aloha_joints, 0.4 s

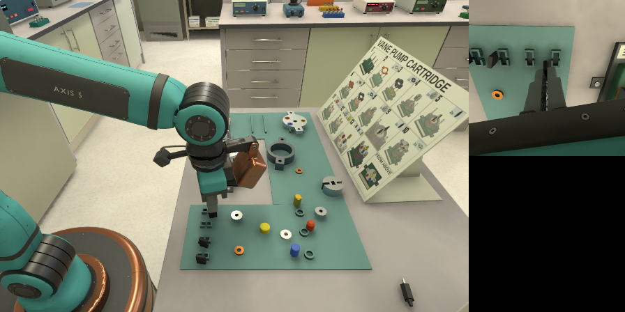R joints 1 -9 116 0 73 -15, 553 -7 41, 0 0 -100, -24 97 0, 4. Camera 609 -406 496, -1 78 -63, 100 0 -1
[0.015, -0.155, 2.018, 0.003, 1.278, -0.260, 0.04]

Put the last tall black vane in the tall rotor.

[0.003, -0.165, 1.964, 0.003, 1.342, -0.239, 0.00]
